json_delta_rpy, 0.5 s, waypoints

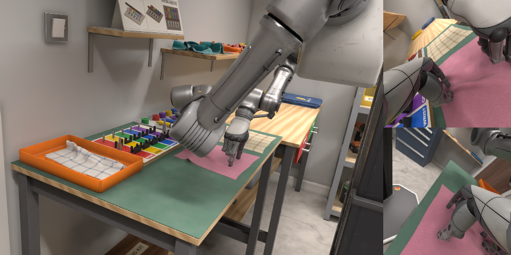R 300 -130 16, 0 1 -100, 7 100 1, 44, tips 11 6 134, 16 85 135, 7 47 80, -11 43 71. L 453 -141 14, 0 0 -100, 7 100 0, 5, tips 16 -32 132, 19 -59 130, 7 -47 76, -11 -43 68. Base. Camera 12 886 434, 40 -87 -29, -89 -45 11

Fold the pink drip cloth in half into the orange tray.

{"right": {"position": {"x": -0.1, "y": -2.3, "z": -2.6}, "rotation": {"roll": -0.2, "pitch": 0.0, "yaw": 0.1}, "grip": 0.40, "thumb": {"thumb_x": 0.2, "thumb_y": -0.8, "thumb_z": 0.0}, "index": {"index_x": 0.8, "index_y": -5.8, "index_z": 0.1}, "middle": {"middle_x": 0.3, "middle_y": -0.6, "middle_z": -0.7}, "ring": {"ring_x": 0.0, "ring_y": -0.5, "ring_z": -0.8}}, "left": {"position": {"x": -0.5, "y": -1.9, "z": -2.2}, "rotation": {"roll": -0.3, "pitch": 0.1, "yaw": 0.0}, "grip": 0.00, "thumb": {"thumb_x": 1.3, "thumb_y": -21.3, "thumb_z": -6.2}, "index": {"index_x": 1.7, "index_y": 16.4, "index_z": -5.1}, "middle": {"middle_x": 0.1, "middle_y": 0.0, "middle_z": -5.8}, "ring": {"ring_x": 0.0, "ring_y": -1.0, "ring_z": -5.1}}, "base": {"forward": 0.0, "left": -0.1, "turn_left": 0.0}}
